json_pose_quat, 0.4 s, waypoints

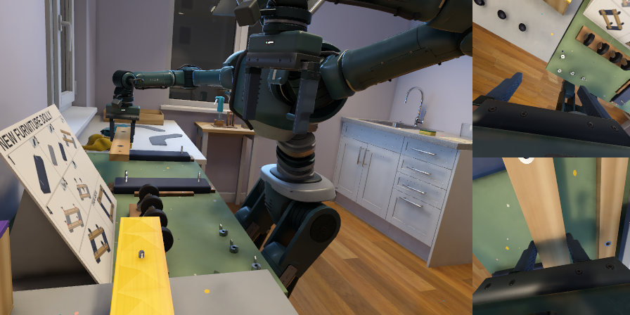R 451 -347 121, 1 -1 -100, 100 -1 1, 55. L 221 412 320, 0 0 -100, 28 -96 0, 110. Base. Camera 428 864 370, -32 -92 -23, -95 30 11
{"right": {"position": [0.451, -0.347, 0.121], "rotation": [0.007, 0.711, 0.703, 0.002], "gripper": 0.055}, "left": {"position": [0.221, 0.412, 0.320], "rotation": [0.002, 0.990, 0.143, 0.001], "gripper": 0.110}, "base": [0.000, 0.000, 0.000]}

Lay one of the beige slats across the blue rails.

{"right": {"position": [0.432, -0.342, 0.098], "rotation": [0.005, 0.708, 0.706, -0.002], "gripper": 0.044}}
